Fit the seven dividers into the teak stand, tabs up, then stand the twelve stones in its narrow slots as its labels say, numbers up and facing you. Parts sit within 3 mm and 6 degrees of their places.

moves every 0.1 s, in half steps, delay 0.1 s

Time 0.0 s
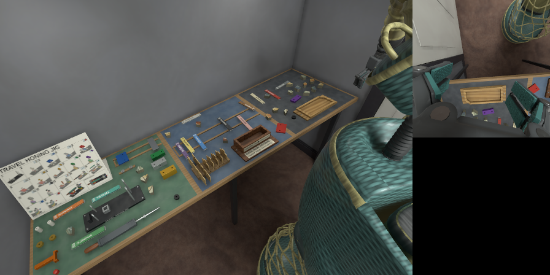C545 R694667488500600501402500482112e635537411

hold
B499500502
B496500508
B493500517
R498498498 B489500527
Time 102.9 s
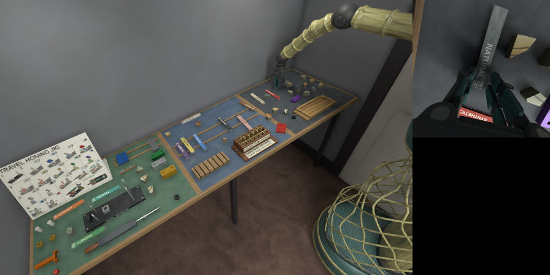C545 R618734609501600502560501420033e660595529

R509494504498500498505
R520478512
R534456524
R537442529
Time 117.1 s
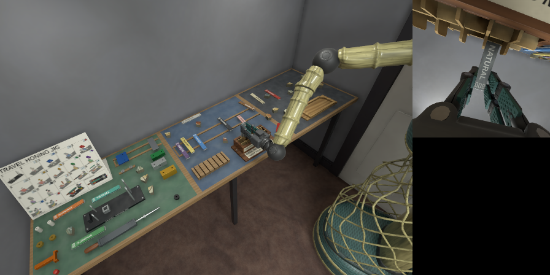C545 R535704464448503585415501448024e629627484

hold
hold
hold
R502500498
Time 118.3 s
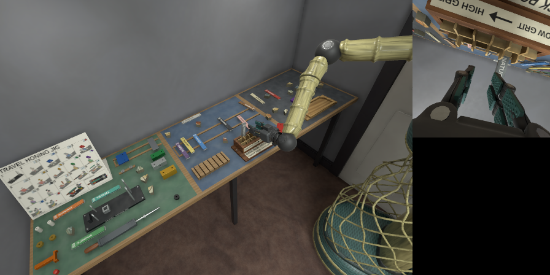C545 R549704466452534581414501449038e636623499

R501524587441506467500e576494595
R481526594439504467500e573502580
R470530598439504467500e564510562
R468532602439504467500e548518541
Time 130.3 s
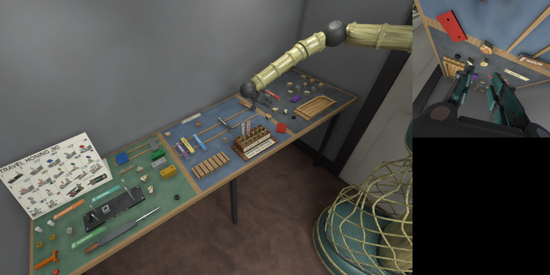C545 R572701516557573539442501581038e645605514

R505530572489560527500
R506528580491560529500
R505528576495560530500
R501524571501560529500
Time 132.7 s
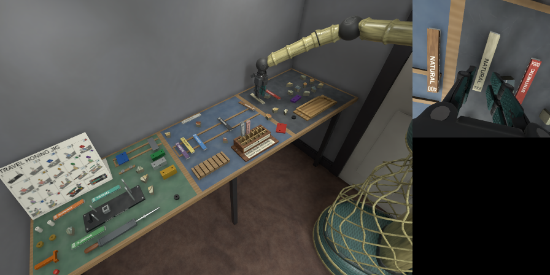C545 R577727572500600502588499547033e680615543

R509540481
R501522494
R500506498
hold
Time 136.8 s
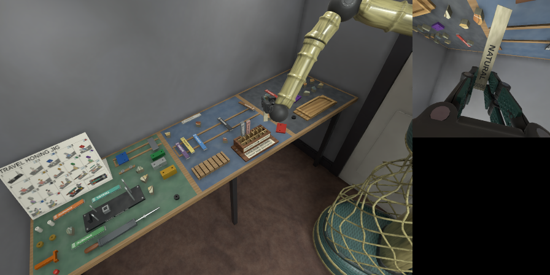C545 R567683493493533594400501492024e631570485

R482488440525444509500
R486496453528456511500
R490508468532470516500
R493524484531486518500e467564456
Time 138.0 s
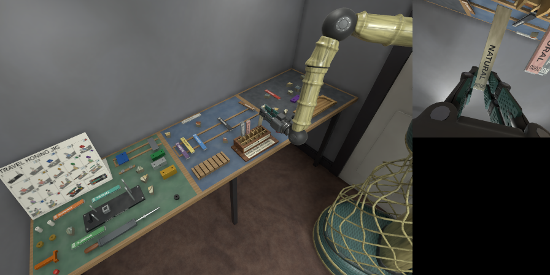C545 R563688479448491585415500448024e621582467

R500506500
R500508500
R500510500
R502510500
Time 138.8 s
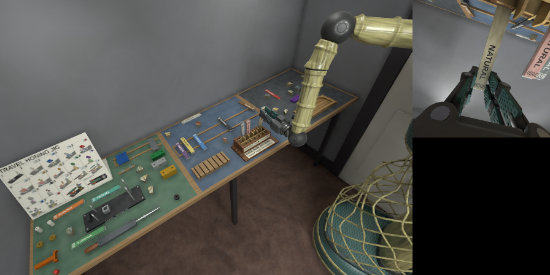C545 R563691479448491585415500448024e621585467

R502510498
R500510500
R497510504
R497508506498500500500
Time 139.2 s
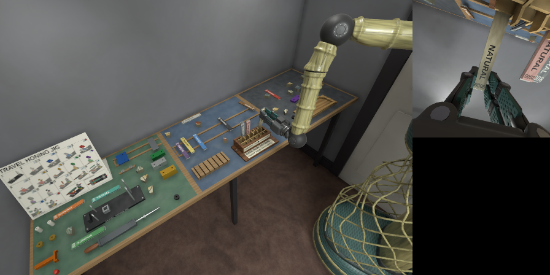C545 R563693479448491585415500448024e620587467

R499508504
R500510502498500500500
R498510502
R498510502498500498500
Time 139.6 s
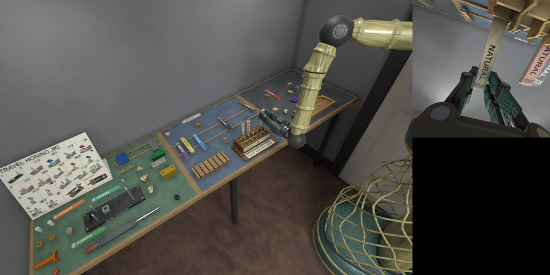C545 R563695479448493585415500448024e620588467

R500508502
R500510502
R500510502498500500500
R500510502
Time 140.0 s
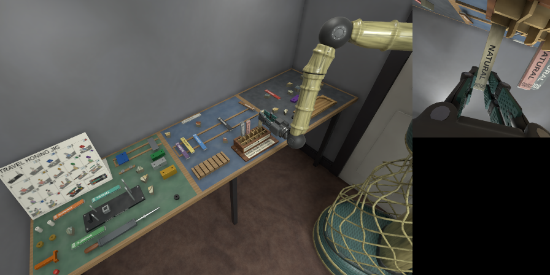C545 R562697480448494585415500448024e620590468

R500510502
R500510502498500498500
R498508502
R498508502
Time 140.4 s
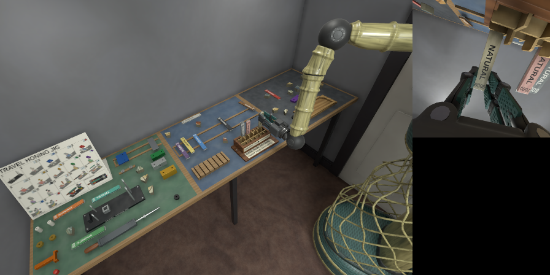C545 R562700480448496585415501448024e620591468

R500510502e505512517
R500508502500498500500e508514526
Re504508513
R500500500500500500500
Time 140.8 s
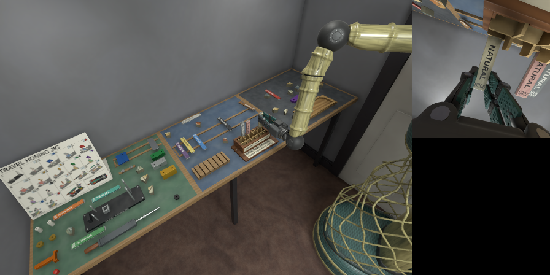C545 R562702481448497585415501448024e621594471

hold
hold
R500502502496500499500
R498504502491500496500
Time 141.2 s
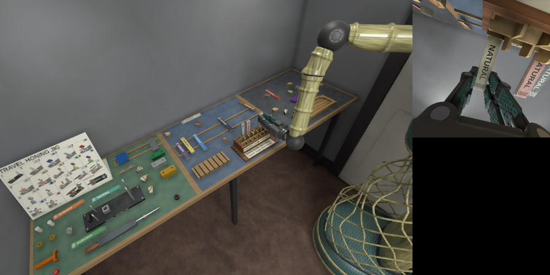C545 R562702481448497585415501448024e621594471

R498504502491500494500
R500502500
R500504498
R500504498498500498500
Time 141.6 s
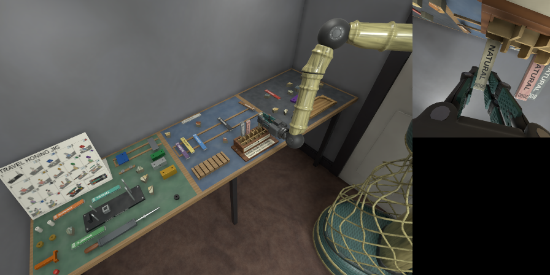C545 R561703481448502585415500448024e622593473

R502502498
R502502498
hold
R500500498498500500514
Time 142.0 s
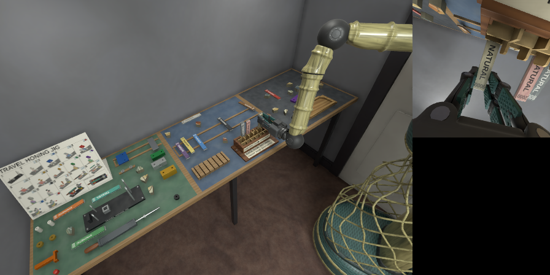C545 R561703481448502585415500448024e622593473

hold
hold
hold
R502500500
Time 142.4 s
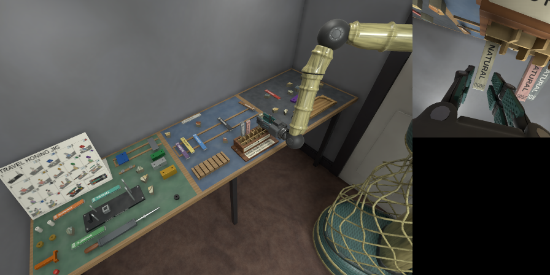C545 R561704481448503585415500448038e622593473

R503500494
R506498489
R514496478498502498500
R523490472496508497500
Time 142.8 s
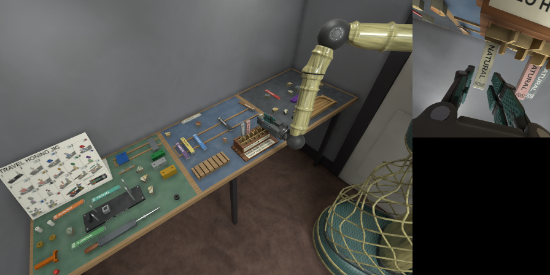C545 R562703479448503585415500448038e622593473

R528470481489528494500
R529452497479548492500
R529442509473558493500
R530442514471562493500e522466545
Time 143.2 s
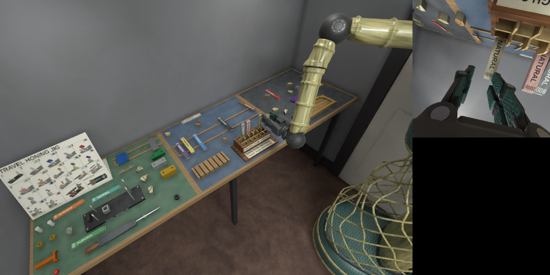C545 R568696476470515594405500470038e623589476

R522450522470562497500e519458530
R513464529469562501500e513462517
R505482541469564503500e512472514
R497492552468564507500e516484525
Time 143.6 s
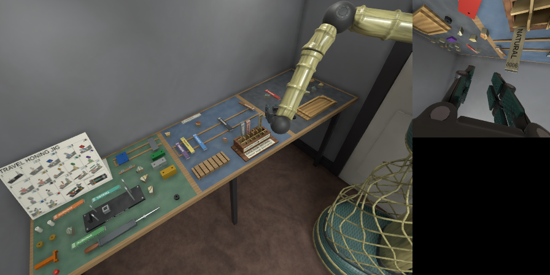C545 R573687481514537592401500515038e628581484

R491504559468562510500e519512544
R486512567471562515500e519516542
R483520572472562519500e521524544
R477522573476560522500e527542556
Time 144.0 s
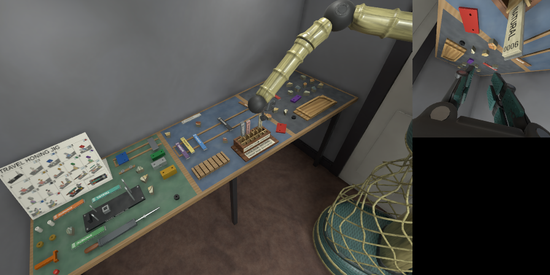C545 R570689495548558566419500558038e631581490

R474528577477558524500
R473534583481560527500
R473536583485560530500
R472538578486560532500
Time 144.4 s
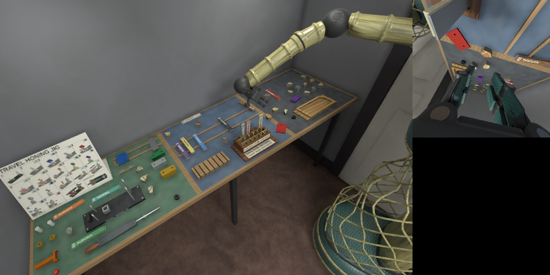C545 R564695511557576530453501588038e636593502

R472538576492560533500
R474538577496560532500
R476538575498560532500
R479538571502560533500
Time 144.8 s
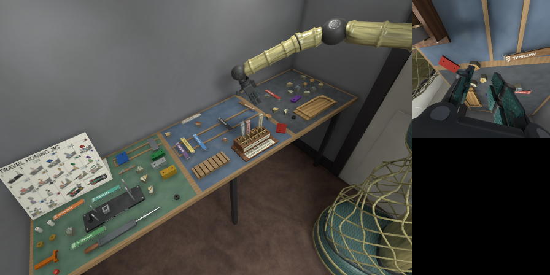C545 R558703528545589501497500600038e642605510

R479538569506560534500
R480538567510560532500
R482538564515560529500
R483540562517560528500
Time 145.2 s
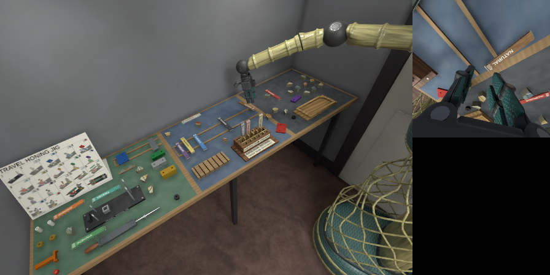C545 R554712543521597491541500591038e649611518

R486538556518558526500
R489532549517552521500
R494522535514538515500
R494514521511524508500
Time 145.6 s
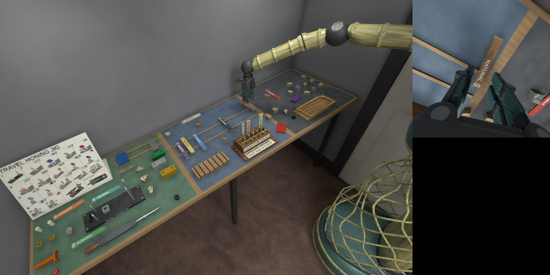C545 R552719555503600497574500567038e655613524

R497508508507512505500
hold
hold
R500498500
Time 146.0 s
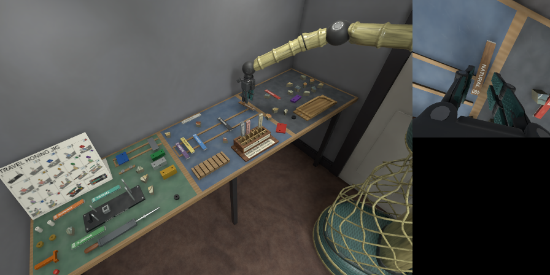C545 R551721557499600501580500561038e656613525

R500500498500500498495
R508508489498500498500
R518518477495500495500
R529532465491502492500
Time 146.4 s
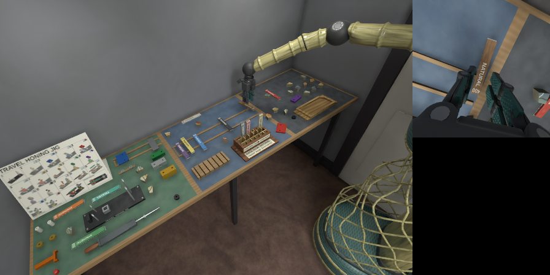C545 R552722555501600500580499561033e656613525

R532542457489502492500e504510503
R524542470491502494500e500514498
R511530486e498520498
R505518495
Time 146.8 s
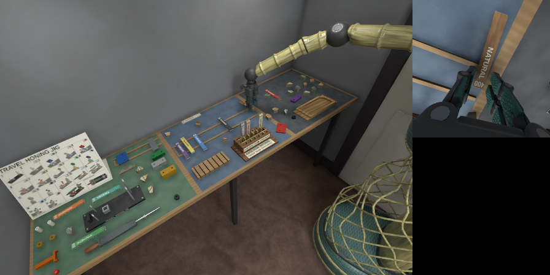C545 R558730549505600494580499559033e657615526

hold
hold
R498498498
R498498498
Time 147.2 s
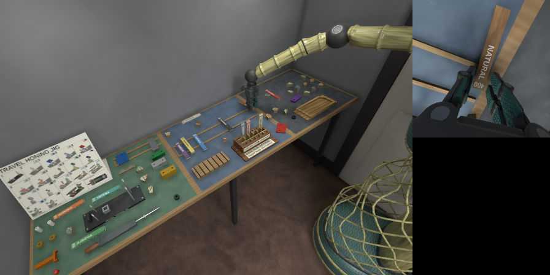C545 R558732548505600494580499559033e657617526

hold
hold
R500498498
hold
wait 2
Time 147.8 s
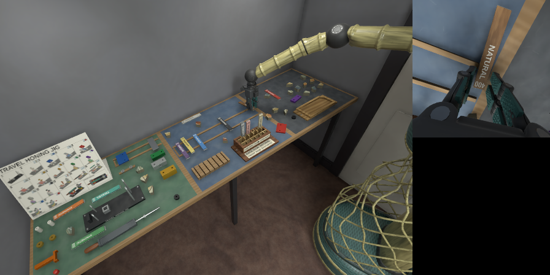C545 R558732548505600494580499559033e657617526

R500500500
R500502500500500500483
hold
hold
hold
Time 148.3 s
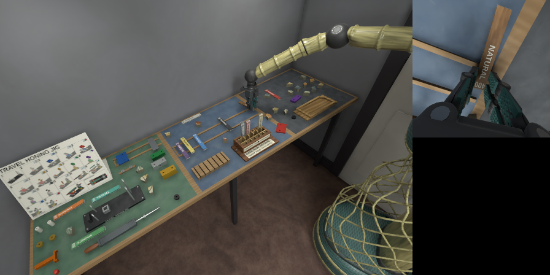C545 R558732548505600494580499559024e657617526

R500496500
R500478500
R498452498500498500500
R496422489498488498500
R490404478493476495500
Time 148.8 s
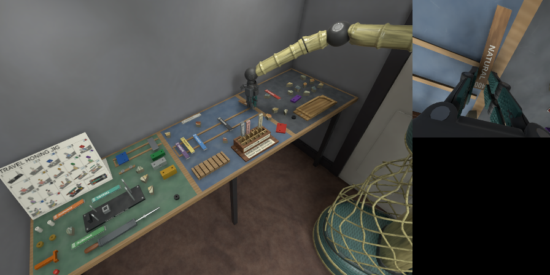C545 R558727548505600494580499560024e658613527

R480408464490458488500
R474424451487442483500
R472434442487434481500
R472432440489434480500
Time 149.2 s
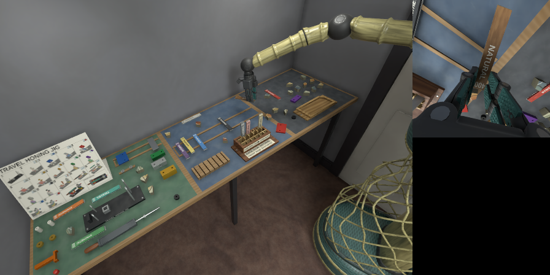C545 R554709541515598490559499581024e654606524

R475432433492434478500
R477432427494434477500
R478432421498436475500
R479434415500436476500
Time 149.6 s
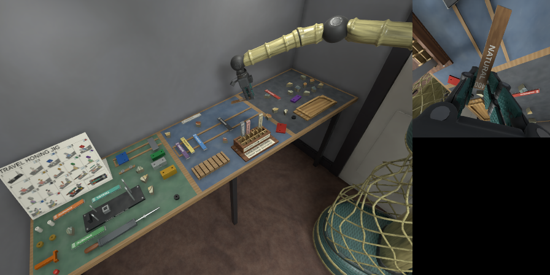C545 R549694528534594495514500599024e642603511

R479434411503434474500
R482432409507434475500
R483432403509436475500
R483432401510438475500
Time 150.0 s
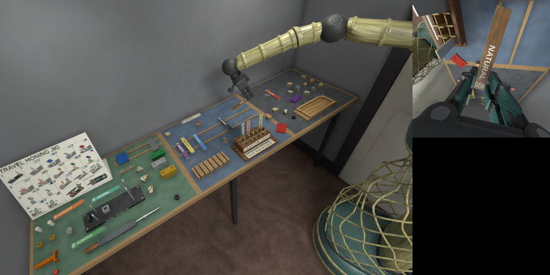C545 R545680509548586517467500594024e632595496

R483440403514438478500e469438423
R482446409518436481500
R483456414522438482500
R484466420523438484500
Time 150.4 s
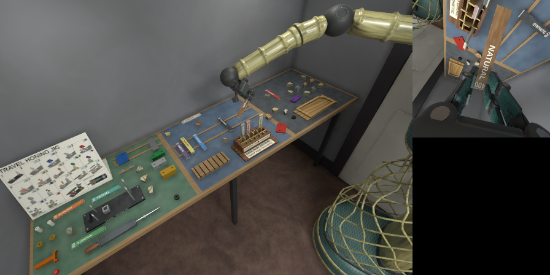C545 R541667489545575548427500568024e626581480

R482478428525438486500
R481488436526440488500
R480504442528440491500
R481518450532440493500e492494466
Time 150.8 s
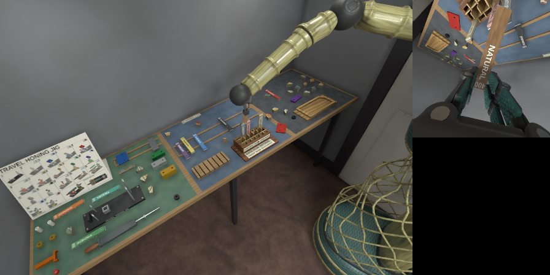C545 R537662473523559578404500528024e623571466

R481534458533440498500e493518493
R482548466532440504500e494538513
R481554470533442508500e495556528
R481554470533444510500e496568534
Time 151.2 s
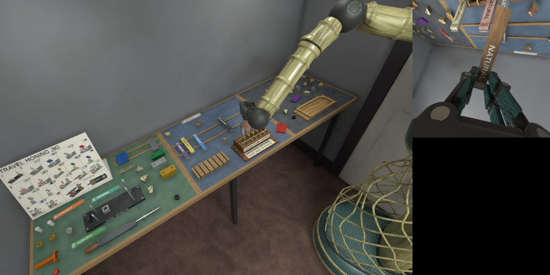C545 R533668464485537592401501484024e622573462

R484550475534452514500e493566517
R489546482535462519500e488570498
R494542491535480520500e489582492
R498538498531494518500e491592492
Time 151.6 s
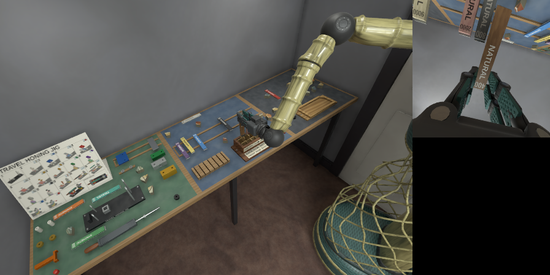C545 R529679458451511586413500450024e620587465

R500536502522500514500e496578497
R502532502511500508500
R502518500
R502506500
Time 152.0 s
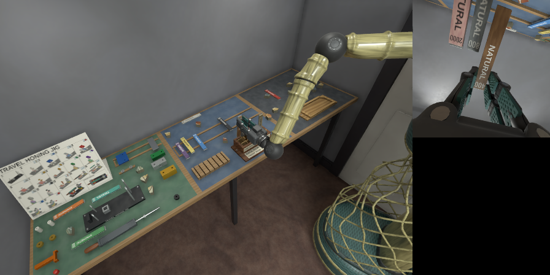C545 R529687458448492585415500448024e619603464

hold
hold
hold
hold
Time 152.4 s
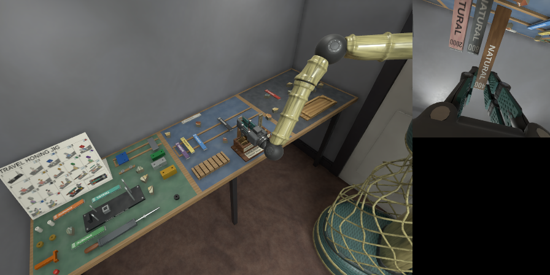C545 R529688458448492585415500448024e619604464

R500502498
R502506498
R502510498
R502510500
